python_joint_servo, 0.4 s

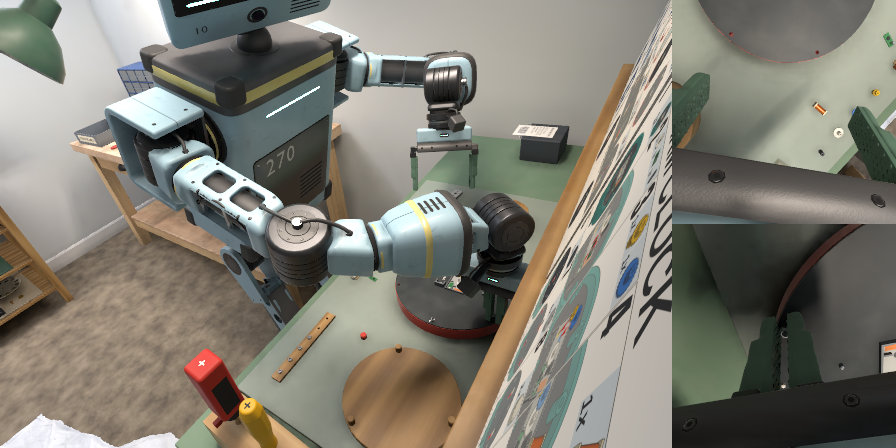R joints 90 9 -82 57 -108 86 -42, 584 -73 58, 0 -1 -100, -100 1 0, 8. L joints 85 47 -67 126 80 -84 13, 399 130 185, 12 -32 -94, -88 -47 5, 110. Torso joints 476. Base. Camera 722 -583 651, -56 60 -57, 80 58 -18
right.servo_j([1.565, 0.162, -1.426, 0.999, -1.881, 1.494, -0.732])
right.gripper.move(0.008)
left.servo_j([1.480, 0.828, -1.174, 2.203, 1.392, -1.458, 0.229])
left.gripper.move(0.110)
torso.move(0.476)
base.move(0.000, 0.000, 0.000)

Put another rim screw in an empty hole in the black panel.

right.gripper.move(0.015)
